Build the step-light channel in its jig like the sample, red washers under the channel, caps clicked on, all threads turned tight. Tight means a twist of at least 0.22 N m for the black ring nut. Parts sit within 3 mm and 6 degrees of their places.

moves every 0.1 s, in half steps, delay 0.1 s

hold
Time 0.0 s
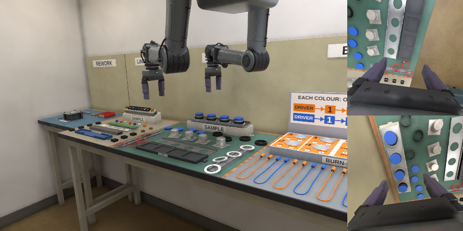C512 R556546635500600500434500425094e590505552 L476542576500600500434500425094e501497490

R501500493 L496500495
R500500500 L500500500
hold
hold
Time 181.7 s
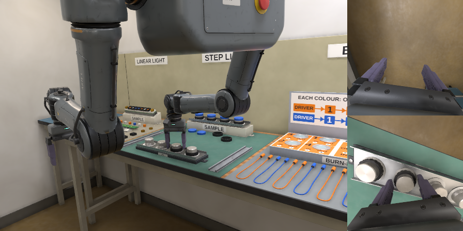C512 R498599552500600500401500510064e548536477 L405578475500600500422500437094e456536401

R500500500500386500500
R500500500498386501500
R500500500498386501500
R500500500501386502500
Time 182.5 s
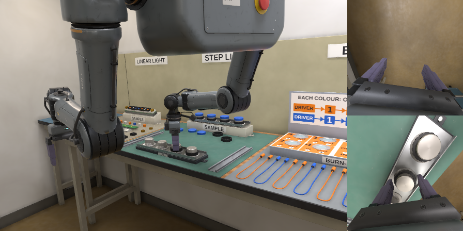C512 R498599553500600501508501400064e550534484 L405578475500600500422500437094e456536401

R499498498500390500500
R500500500500404500500
R500500500498426501485
R500500500498456501500
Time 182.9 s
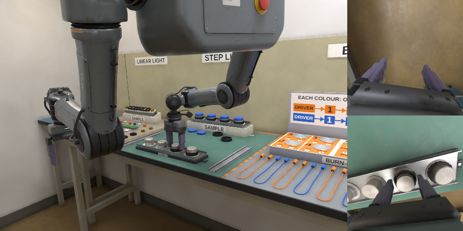C512 R498599553500600500576500435064e552531493 L405578475500600500422500437094e456536401

R500500500500480500500
hold
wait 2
R499500498500500500500
hold
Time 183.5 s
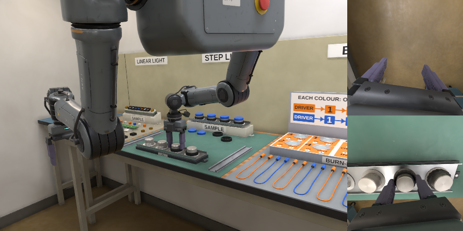C512 R498599553500600500585500447055e552529495 L405578475500600500422500437094e456536401

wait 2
R497500499500530500500
R497502499500562500500
R498502501500586500500
R498502501500602500500
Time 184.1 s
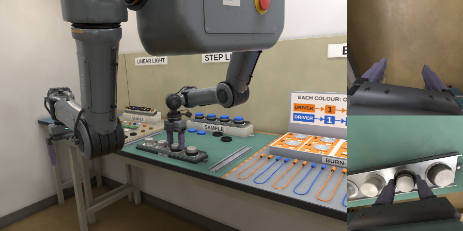C512 R498599553500600500571500429055e551530493 L405578475500600500422500437094e456536401

R500502500500610500500
R498502501500612500500
R498502501500612500500
R498502501501612502500
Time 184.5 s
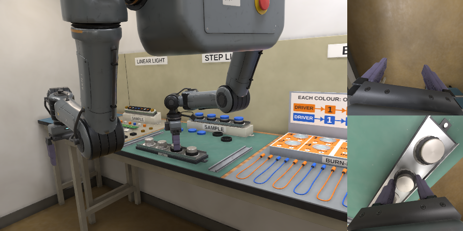C512 R498599553501600500498500400055e550534485 L405578474500600500422500437094e456536401

R498502501501612502500
R498500501500612500500
R498500501500610500500
R498500501500610500500
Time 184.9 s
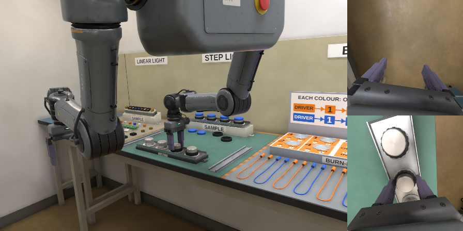C512 R498599552500600500424500435055e549535480 L405578475500600500422500437094e456536401

R498500501500612500500
R498500501500612500500
R498500501500612500500
R500500500500612500500
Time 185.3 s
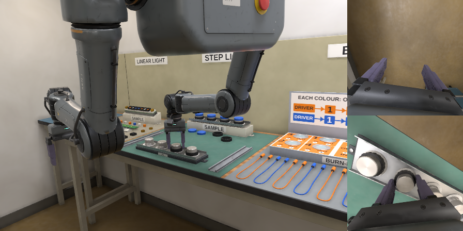C512 R498599552500600500401500513055e548536478 L405578475500600500422500437094e456536401

R500500500500610500500
R500500500500610500500
R500500500499612498500
R500500500499612498500
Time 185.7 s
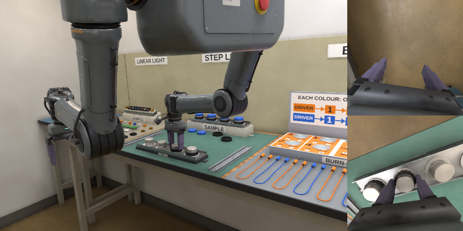C512 R498599552500600500444500583055e545535477 L405578475500600500422500437094e456536401

R500500500500610500500
R500500500500610500500
R498500501500610500500
R498500501500606500500e466486508
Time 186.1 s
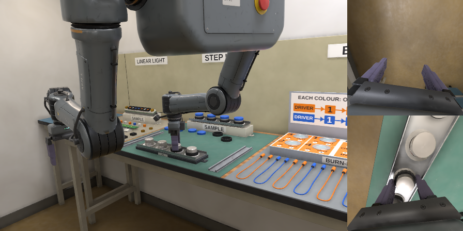C512 R498599552500600500526500597055e540533479 L405578475500600500422500437094e456536401

R500500500500592500500
R500500500500576500500
R500500500500564500500
R500500500500556500500
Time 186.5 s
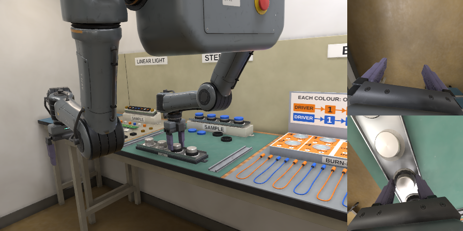C512 R498599553500600500582500557055e533530480 L405578475500600500422500437094e456536401

R500500500500544500500
R499500498500534500500e494496501
R499500498498526501500
R499500498498518501504e504502500
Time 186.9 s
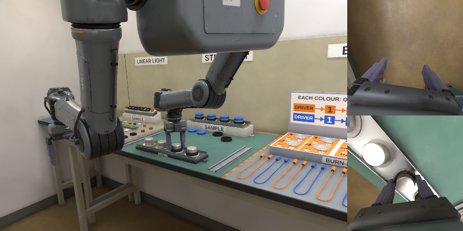C512 R498599553500600500596500529056e529528481 L405578475500600500422500437094e456536401

R498500501500512500500
hold
hold
hold
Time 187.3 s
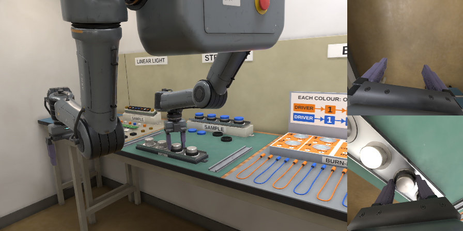C512 R498599553500600500597500522056e530529481 L405578475500600500422500437094e456536401

hold
R497500499500504500517
hold
R500500500
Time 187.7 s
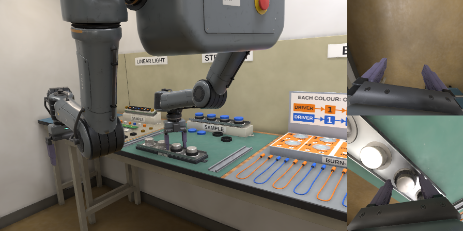C512 R498599552500600500598500521073e529529481 L405578475500600500422500437094e456536401

R503500501
hold
hold
hold
R500488500e515506504
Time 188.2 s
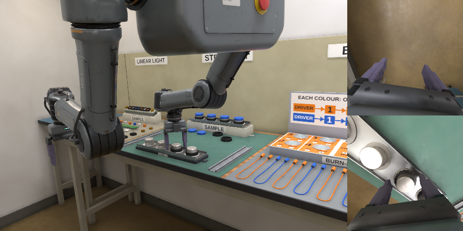C512 R498599552500600500598500520073e529528481 L405578475500600500422500437094e456536401

R501474502500498500500e531510511
R510464507500490500500e547512519
R522464515500478500500e558512523
R544478526500454500500
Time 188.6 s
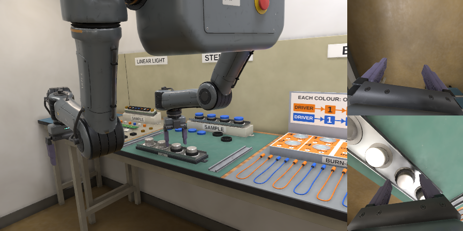C512 R499594553500600500597500524073e536530483 L405578475500600500422500437094e456536401

R563494540500432500500
R575500548498420501500
R580500552500414500500
R582498554500412500500
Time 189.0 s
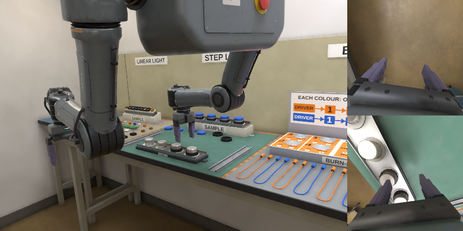C512 R512592561500600500576500565073e547532486 L405578475500600500422500437094e456536401

R582500554500412500500
R582500554501412502500
R580500552501414502500
R580500552500412500500
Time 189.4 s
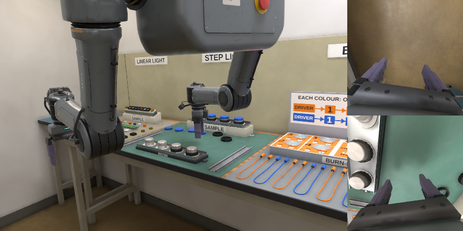C512 R530592573500600500518500598073e553533488 L405578475500600500422500437094e456536401

R580500554502412499500
R580498554502414499500
R580498552500414500500
R576500550500416500500
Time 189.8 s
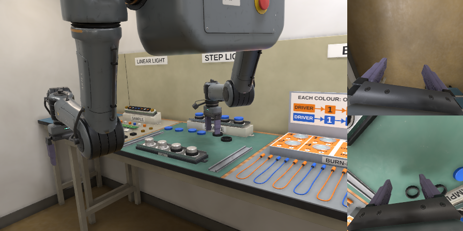C512 R548592584500600500453500588073e558530495 L405578475500600500422500437094e456536401

R570500546500422500500
R552504534500442500500
R531510521500466500500
R512524508500486500500
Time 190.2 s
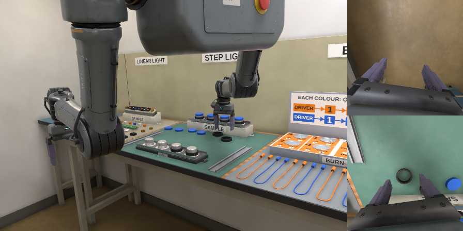C512 R563592594500600500413500550073e565524504 L405578475500600500422500437094e456536401

R503534501
R500530500502500499500
R500518500
R500508500
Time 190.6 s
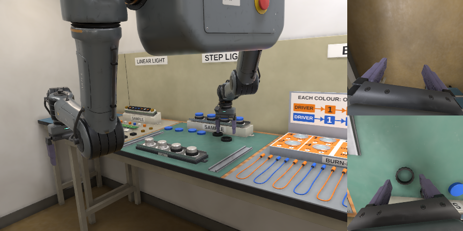C512 R565598595500600500410500544073e566522507 L405578475500600500422500437094e456536401

hold
hold
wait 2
R502506499498500501500
R502512499
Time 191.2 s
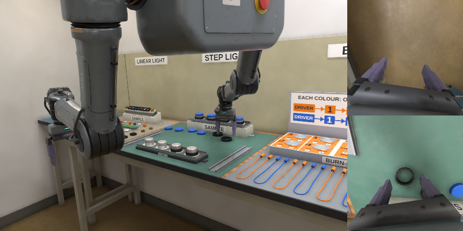C512 R565599595500600501410500544073e566522507 L405578475500600500422500437094e456536401

R502520499
R500528500
R498524501
R500512500
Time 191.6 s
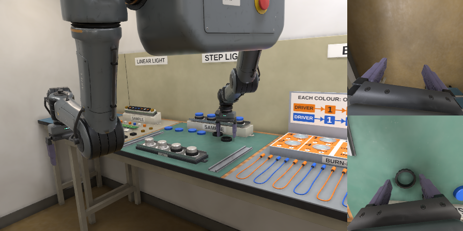C512 R565603595500600500410500544073e566521509 L405578475500600500422500437094e456536401

R500504500
hold
hold
R500500500500500500478
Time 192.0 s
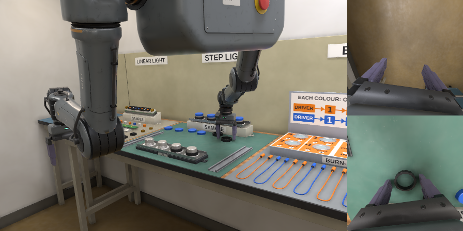C512 R565605595500600500410500544073e566520510 L405578475500600500422500437094e456536401

hold
R500502500
hold
hold
hold
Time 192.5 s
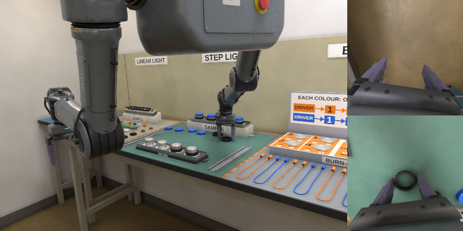C512 R565605595500600500410500544056e566520510 L405578475500600500422500437094e456536401

hold
hold
R500500500500500500495
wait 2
R500486500500498500500
R495470498500494500500
R482448493500478500500
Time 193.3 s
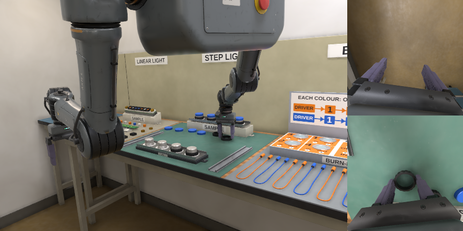C512 R565603595500600500410500543055e566520509 L405578475500600500422500437094e456536401

R463430486500456500500
R444438481498434501500
R430460476498418501500
R425480474500410500500
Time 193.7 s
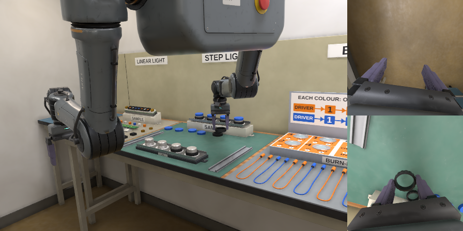C512 R555590592500600500400500505055e564525503 L405578475500600500422500437094e456536401

R424496472500410500500
R423500475498410501500
R424500476498408501500
R423500475500410500500e482492510
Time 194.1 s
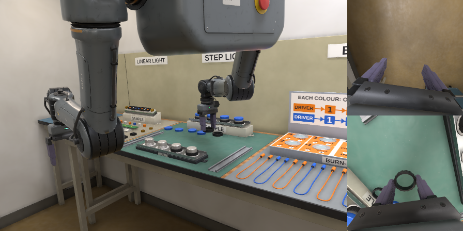C512 R538589586500600500421500439055e559526501 L405578475500600500422500437094e456536401

R423500473501410502500e481490512
R423498475499410503500e477490512
R423500475498410501500
R423500475500410500500
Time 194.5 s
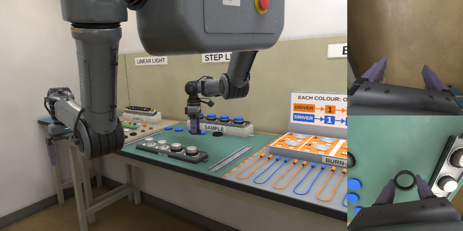C512 R521589580500600500479500402055e555525503 L405578475500600500422500437094e456536401

R426500476500410500500
R426500476500410500500
R423498475498410501500
R425498474498410501500
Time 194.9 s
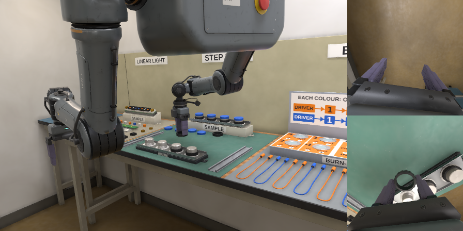C512 R504589575501600501547500412055e550521508 L405578475500600500422500437094e456536401

R425500474501410502500
R425500474501412502500
R430500476500418500500
R447500484500438500500
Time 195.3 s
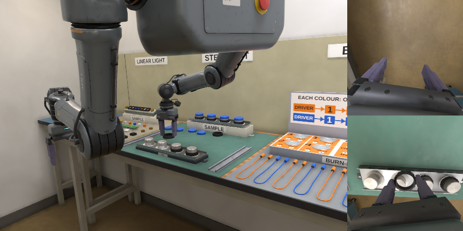C512 R488589569500600501592500461055e544514513 L405578475500600500422500437094e455536401

R467500490498462501500
R487504495498482501500
R497506497501494502500
R499506498
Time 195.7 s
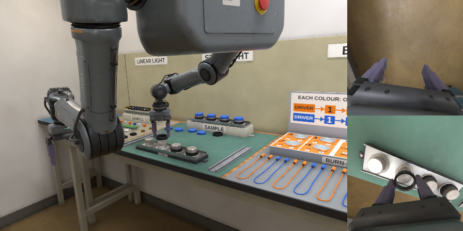C512 R482589567500600500599500486055e538510515 L405578475500600500422500437094e456536401

R500506500
hold
hold
hold
hold
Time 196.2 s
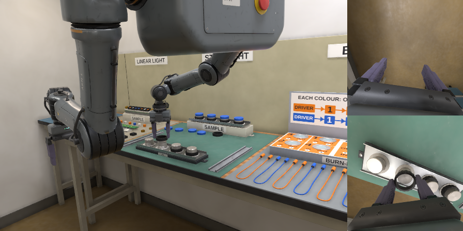C512 R481590567499600500599501486055e539510515 L405578475500600500422500437094e456536401

hold
R501502502
R501508502
R501516502
R500526500
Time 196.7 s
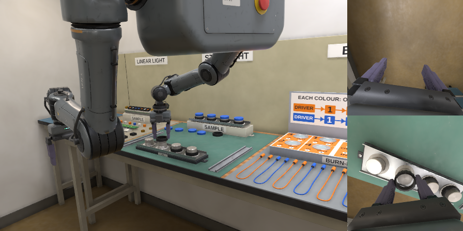C512 R482591567499600500599501486055e539510515 L405578475500600500422500437094e456536401

R498530501
R500528500
R500518500
R500510500
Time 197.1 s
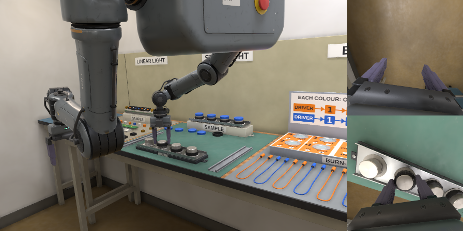C512 R482597567499600500599501486055e538510515 L405578475500600500422500437094e456536401

hold
hold
hold
R500502500500532500500
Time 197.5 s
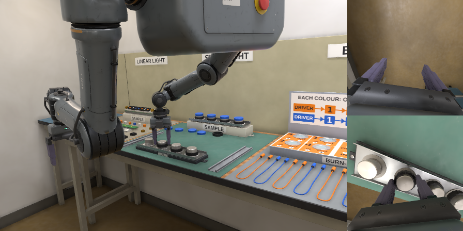C512 R482598567500600500599500486055e537510514 L405578475500600500422500437094e456536401

R500502500500566500500
R500502500501592502500e506530473
R500502500501608502500
R500502500501616502500
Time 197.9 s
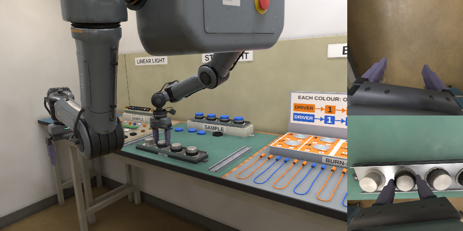C512 R482598567500600501578500438055e538513511 L405578475500600500422500437094e456536401

R498502501501618502500
R498502501501618502500
R498502501501618502500
R498502501501618502500
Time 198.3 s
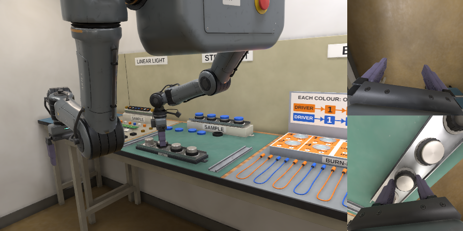C512 R482598567501600500501500400055e538519504 L405578475500600500422500437094e456536401

R498502501501618502500
R498502501500618500500
R500502500502618499500
R500502500502618499500
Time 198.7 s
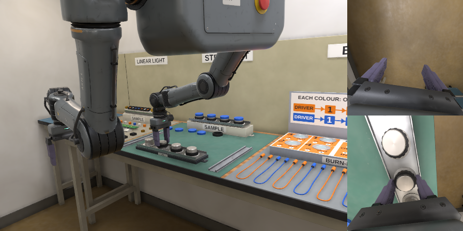C512 R481598567501600500423500437055e535522498 L405578475500600500422500437094e456536401

R500502500500618500500
R500502500500618500500
R500502500502618499500
R501502502500618500500
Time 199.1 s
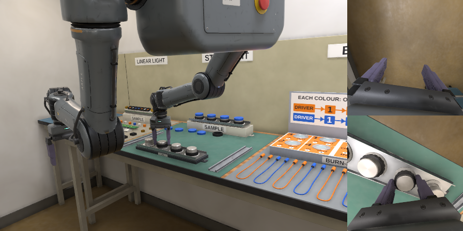C512 R481598567500600499402500521055e531522495 L405578475500600500422500437094e456536401

R501502502500618500500
R501502502499618498500
R501502502500618500500
R501502502500616500500
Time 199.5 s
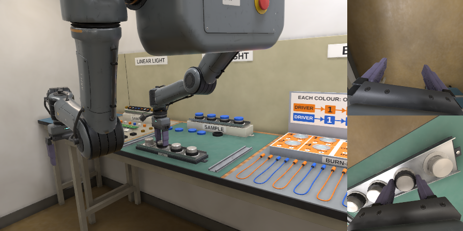C512 R481598567500600499455501589055e523518495 L405578475500600500422500437094e456536401

R501500502499614498500
R501502502500600500500
R500500500500578500510
R500500500500548500509
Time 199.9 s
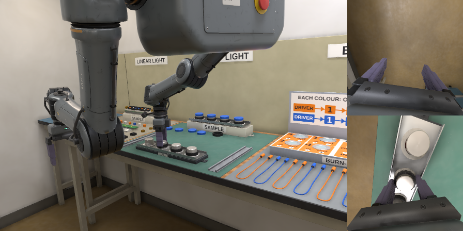C512 R481598567499600500532500595055e517511498 L405578475500600500422500437094e456536401

R500500500500516500500
R501500502500476500500
R501500502500438500500
R500500500500410500500
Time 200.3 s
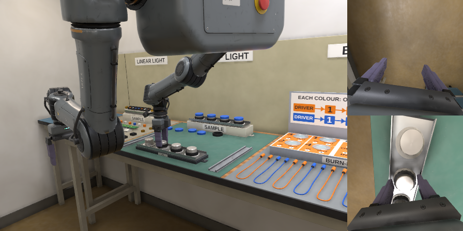C512 R481598568500600500532500595064e516510498 L405578475500600500422500437094e456536401

R499500498500392500500
R502500499500384500500e535534489
R500500500500384500500
R500500500500384500500
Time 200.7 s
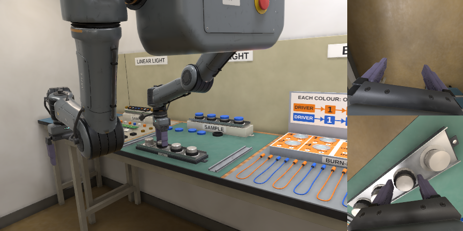C512 R481598568500600500452500588064e521516496 L405578475500600500422500437094e456536401

R499500498498384501500
R502500499498384501500
R500500500501384502500
R500500500501386502500
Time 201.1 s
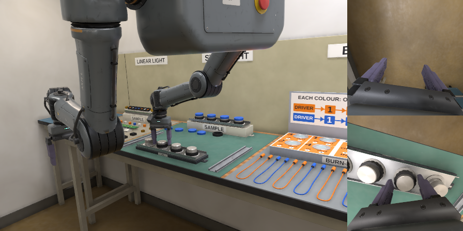C512 R482598567501600500401501517064e528521495 L405578475500600500422500437094e456536401

R500500500500386500500
R501500502498384501500
R501500502498384501500
R500498500500386500500
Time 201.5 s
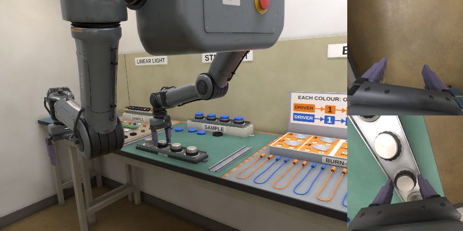C512 R482598567501600500425500434064e534523497 L405578475500600500422500437094e456536401

R499500498500384500500
R498500501498384501500
R499498503498384501500
R498498501498384501500
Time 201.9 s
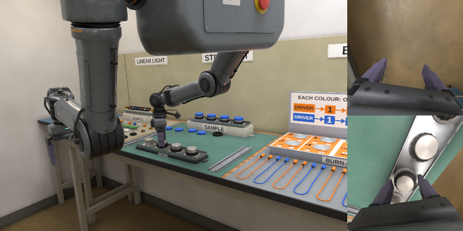C512 R482598568501600500504500400064e537521502 L405578475500600500422500437094e456536401

R501500497498384501500
R499500498498386501500
R500500500498388501500
R501498502498404501500
